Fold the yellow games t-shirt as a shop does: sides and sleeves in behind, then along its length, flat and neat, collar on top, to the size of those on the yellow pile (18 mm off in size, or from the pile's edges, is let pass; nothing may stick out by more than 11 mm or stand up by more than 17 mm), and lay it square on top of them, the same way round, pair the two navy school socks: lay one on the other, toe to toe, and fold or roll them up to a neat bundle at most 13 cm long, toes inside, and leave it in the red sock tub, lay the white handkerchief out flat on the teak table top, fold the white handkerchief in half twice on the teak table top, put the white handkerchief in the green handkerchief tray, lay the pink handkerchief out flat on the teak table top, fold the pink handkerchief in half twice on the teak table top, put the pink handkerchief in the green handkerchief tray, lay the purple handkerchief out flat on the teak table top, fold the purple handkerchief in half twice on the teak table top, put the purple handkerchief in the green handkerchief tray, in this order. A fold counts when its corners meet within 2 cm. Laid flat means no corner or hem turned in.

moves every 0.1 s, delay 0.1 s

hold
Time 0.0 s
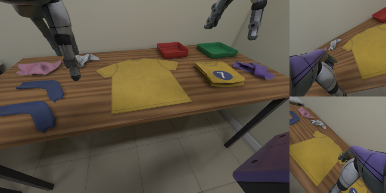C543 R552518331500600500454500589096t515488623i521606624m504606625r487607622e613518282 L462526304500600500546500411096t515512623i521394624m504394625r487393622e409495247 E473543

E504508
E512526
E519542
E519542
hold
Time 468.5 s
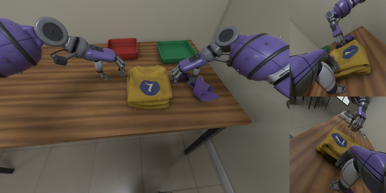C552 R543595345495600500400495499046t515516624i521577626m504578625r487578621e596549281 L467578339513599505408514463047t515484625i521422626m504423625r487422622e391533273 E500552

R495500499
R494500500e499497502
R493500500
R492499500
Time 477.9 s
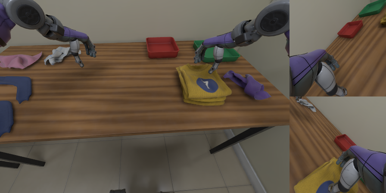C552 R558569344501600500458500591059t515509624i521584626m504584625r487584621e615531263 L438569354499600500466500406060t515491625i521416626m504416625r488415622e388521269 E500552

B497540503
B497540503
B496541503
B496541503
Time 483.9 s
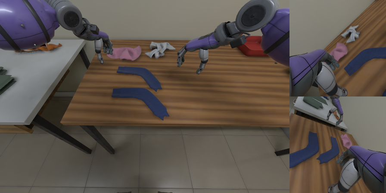C552 R544572344500600500420500561065t515507624i521587626m504587625r487588621e608534273 L455574368500600500472499404063t515492625i521414626m504414625r488414622e403523285 E500552

R483507503500483500500e486502515 L516508514501498500500
R483507504500482500500i500501500m500502500r500502500 L515508514501497500500t500501500m500499500
R483506504500482500500t500499500 L515509513500497500500
R482508504500483500500 L514509513500497500500t500501500i500499500m500499500r500499500
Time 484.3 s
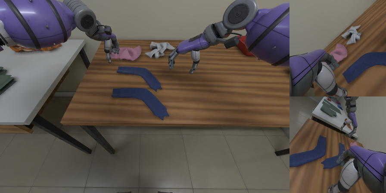C552 R536574346500600501408500539068t515505625i521589626m504588625r487589621e602536279 L461578374500600500476500403064t515493625i521413626m504413625r488413622e411523290 E500552

R482508506501485500500 L513509512501497500500
R481509508502486500500 L513510511501497500500t500501500m500499500r500499500
R479510509502487500500 L511509511500497500500
R478511510503487500500 L510509510500497500500t500501500i500499500m500499500r500499500
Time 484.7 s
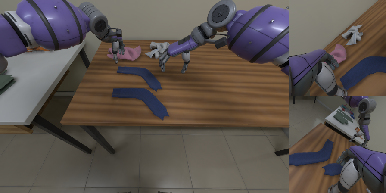C552 R529578348500600501401500516069t515505625i521589626m504589625r487590621e593539286 L467582380500600500480500402066t515493625i521413626m504413625r488412622e419526294 E500552

R478512511503488500500 L509510508
R478512512503488500500 L508510506501498500500t500502500m500499500r500499500
R480513512502487500500 L506510505501497500500
R482513511502488500500 L504511504500497500500i500499500r500499500
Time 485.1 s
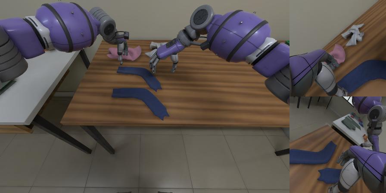C552 R519583353499600505400499497069t515505625i521589626m504589625r487590621e581541292 L471586383500600500484500401068t515494625i521412626m504412625r488411622e425528297 E500552

R484513509503488500500 L503510503500497500500
R487513508503488500500 L502509502500497500500
R491512506503489500500 L501509501
R494512504502489500500 L501510500
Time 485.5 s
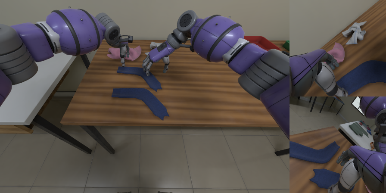C552 R512589357497600508402499479069t515505625i521589626m504589625r487590621e569543297 L472590384500600500489500401069t515495625i521411626m504411625r487410622e428530298 E500552

R497511502501493499500 L500510500
R499511501501497499500 L500509500
R500511500 L500509500
R500510500 L500509500
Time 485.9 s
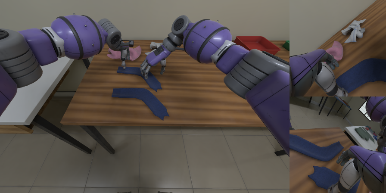C552 R511594358497599510405500468069t515505625i521589626m504589625r487590621e563544298 L473594385500600500489500401069t515495625i521411626m504411625r487410622e429533298 E500552

R500509500 L500509500
R500509500 L500507500
R500508500 L500507500
R500508500 L500507500
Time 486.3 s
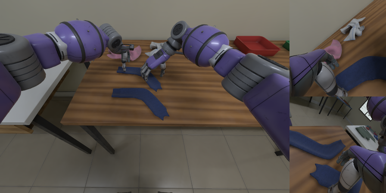C552 R511598358497599510405500468069t515505625i521589626m504589625r487590621e562546298 L473598385500600500489500401069t515495625i521411626m504411625r487410622e430535298 E500552

R500507500e499500500 L500507500
R500507500e500499500 L500506500
R501505500 L500505500
R501505500 L500504500
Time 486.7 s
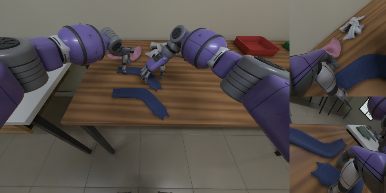C552 R510601358497599510405500468069t515505625i521589626m504589625r487590621e561546298 L472601385500600500489500401069t515495625i521411626m504411625r487410622e430536298 E500552

L500502500
L500501500e501497501
hold
hold
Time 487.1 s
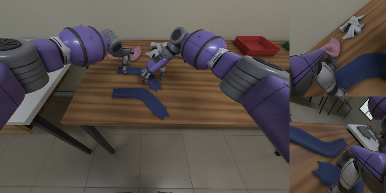C552 R511602358497599510405500468069t515505625i521589626m504589625r487590621e561547298 L472602385500600500489500401069t515495625i521411626m504411625r487410622e431536298 E500552

R500501500
R500504500 L500504500
R500507500 L500507501
R500508501 L500509501
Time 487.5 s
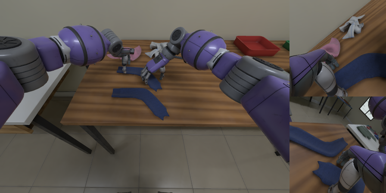C552 R511603358497599510405500468069t515505625i521589626m504589625r487590621e561547298 L472603385500600500489500401069t515495625i521411626m504411625r487410622e431536298 E500552

R500508501 L500508501
R499508500 L500508501
R499508500 L500508501
L500507500
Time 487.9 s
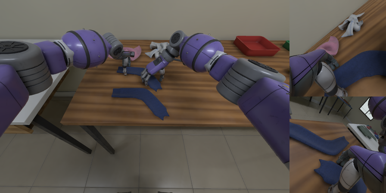C552 R510606359497599510405500468069t515505625i521588626m504589625r487590621e560548298 L473606385500600500489500401069t515495625i521411626m504412625r487410622e432539298 E500552

R500506500i500502500 L500506500m500499501
R500504500 L500505500i499499500
Rt500502500i500500499m500498500r500498500 Lt500499500i500501500m500500501r500501500
Rt501509500i500495500m500497500 L499504500t500495500i500502500m500501500
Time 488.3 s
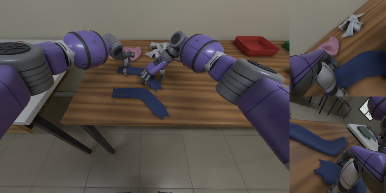C552 R510606359496599510405499468069t515504624i521588625m504589625r487590621e560549298 L473606386500600500489500401069t515496625i521412626m504412625r487410622e432539299 E500552

R500503500t501520499i500489500m500494500 Lt501483500i500509500m500505500
Rt502527498i500485500m500493500 L499503500t502472497i499515499m500508499
R501503501t501519498m500493499r500491500 Lt502467495i499518498m500511499r500507500
Rt500508498i500489499m500492499r500486500 Lt502472493i500517497m500513498r500512500
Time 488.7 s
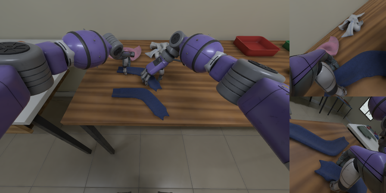C552 R510606358496599510405500468046t516521624i520581625m504584625r487588621e560549298 L473606385500600500489500401052t515485625i521419626m504417625r488411622e432539299 E500552

Rt499500500m500493500r500486500 Lt501487496i500512498m500511499r500513500
Rt499495501i500496500m500497500r500494500 Lt499502501i500502500m500504500r500506500
Rt499488502i500504501m500503501r500504500 Lt498519505i500490502m500494502r500498500
Rt500484502i501508501m500506501r500509500 L500501500t498528505i501483502m500488502r500493500
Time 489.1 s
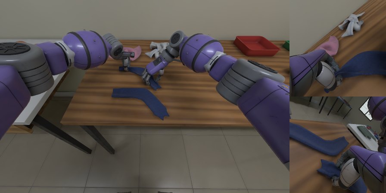C552 R510606358496599510405500468032t515528623i520573625m504575625r487574622e560549298 L472606385500600500489500401013t517460619i520435623m504429623r488424622e433539298 E500552

Rt500487501i501509501m500506501 Lt499523503i501482502m500488502
Ri501510500m500503500 Lt500516501i501486501m500491501
R500503500i501510500 Lt500511500i500492500m500494500
Ri501509500 Lt500508500i500495500m500495500
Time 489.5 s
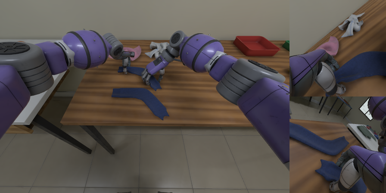C552 R511606359496599510405500468052t515512625i521577625m504582626r487582622e560548298 L473606385500600500489500401054t515486624i521417625m504419625r488418622e432539299 E500552

Rt500502500i500502501r500497500 Lt499500500i500501500m500500501r500502500
Rt500509499i500495500m500498499r500493500 Lt500496500i500505500m500503500
Rt501517498i500490499m500495499 Lt500495500
Rt502523496i500485498m501493499 Lt500499500i499500500m500501500
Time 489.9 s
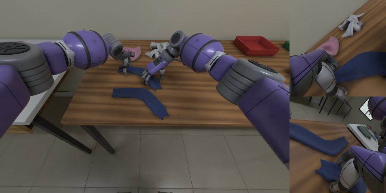C552 R511606358496599510405500468052t515514624i521582625m504581625r487580622e560549298 L473606385500600500489500401060t515491624i521415625m504416625r488419622e432539299 E500552

R500500501500500500500t500494501i500500501m500500501r500503500 L500501501500500500500t501487499i499506500m500503500
Lt502474496i499513499m500507499
Ri500510501 Lt503464491i500520497m500510498
Ri500506500m500501500 Lt502470491i500519496m500512498r500504500
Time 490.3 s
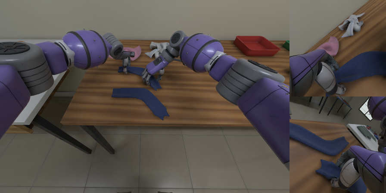C552 R510605358496599510405499468042t516520624i521576626m504579625r487579622e560548298 L473606386500600500489500401042t516479623i520422625m504421625r488419622e432539298 E500552

Ri500505500 Lt501481493i500515496m500512498r500512500
L500499500t500491498i500510498m500510499r500514500
R500501500 Lt499500501i500506499m500506500r500512500
Ri500501500 Lt499506504i500503501m500501502r500508500
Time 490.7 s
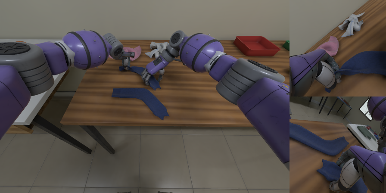C552 R510605358496599510405499468051t515514625i521582626m504580625r487580622e560548298 L473606385500600500489500401002t518453617i521437623m504435622r488430622e433539298 E500552

Ri500500499 Lt498512505i500500501r500506500
Ri500499500 Lt498516506i500496502m500498502
Lt499511503i500496501m500499501r500503500
Ri500498500 Li500498501r500502500
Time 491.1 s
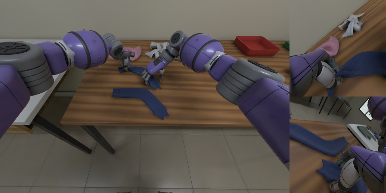C552 R510605358496599510405500468052t515514625i521582625m504580625r487580622e560548298 L473606385500600500489500401013t516464622i521437624m504436625r488438622e432539298 E500552

Rt500500499 Lm500501500
Ri500498500
R500502500t500504500i500495500m500496500r500496500 Lt501490498i500505499m500503499
R500503500 Lt502475491i500514495m500507497
Rt500505500i500495500m500495500r500495500 L500501500t504463482i499522491m500511495
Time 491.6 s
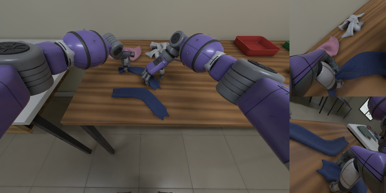C552 R510606358496599510405499468050t515515624i521580625m504579625r487579622e560549298 L473606385500600500489500401017t516468623i521436625m504437625r488440622e432539298 E500552

Rt500504500i500495500m500496500r500496500 L500502500t504468481i499519491m501511495r500501500
Rt500505500i500495500 Lt504470483i499520492m501509497r500502500
R501502500 L500502500i500520491m501509497
Rt500501500i500499500r500498500 Lt505470482i500522491r500502500
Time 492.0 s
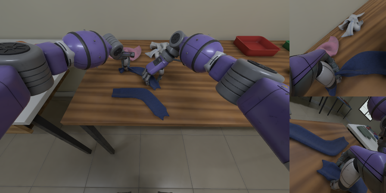C552 R510605358496599510405499468041t515519624i521577625m504573625r487573622e559549298 L473606385500600500489500401000t516456620i520441624m505442623r488441622e432539298 E500552

Rt501516496i500491498m500494498r500495500 L501503500t504469481i498523490m500511496r500503500
Rt503529491i500483496m500490497 Lr500503500
Rt503528491i500483496m500490497r500496500 Lt505468480i500524489m500511495r500503500
R500502501t501511497i500492499m500494499r500496500 L500503500t504467480i497524489m500512495
